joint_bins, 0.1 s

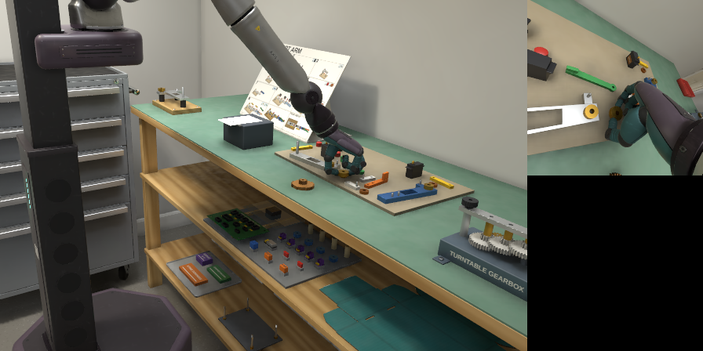R joints 65 84 27 64 -59 4 17, 517 -466 859, 0 0 -100, 87 -49 0, 12, tips 17 27 107, 17 65 108, 7 44 66, -9 40 58, -21 40 53. Torso joints 878. Base. Camera -313 -1316 1301, 53 77 -36, 83 -55 4

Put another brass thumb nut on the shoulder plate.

129 123 129 132 129 130 128 0 128 128 128 128 128 128 128 128 128 128 128 128 128 128 128 128 128 128 128
